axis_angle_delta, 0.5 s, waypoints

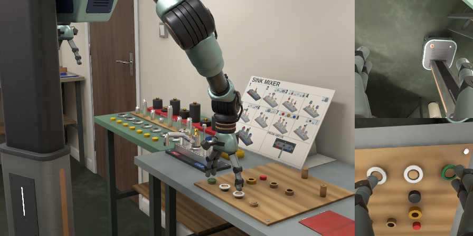R 168 -486 38, 0 0 -100, 46 89 0, 115, tips 0 -65 147, 12 67 147, -12 67 147. L 411 361 322, 0 0 -100, 0 -100 0, 126, tips 0 75 145, 12 -74 147, -12 -74 147. Base. Camera -973 -981 531, 84 48 -24, 50 -87 0

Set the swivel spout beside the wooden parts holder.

right position: 0.3 0.4 1.3; gripper: 10.9; thumb: 0.0 0.3 -0.1; index: 0.0 -0.5 0.0; middle: 0.0 -0.5 0.0
left position: 0.0 0.0 0.0; rotation: -0.83 -0.56 -0.07 0.1
base: 0.0 0.0 0.0
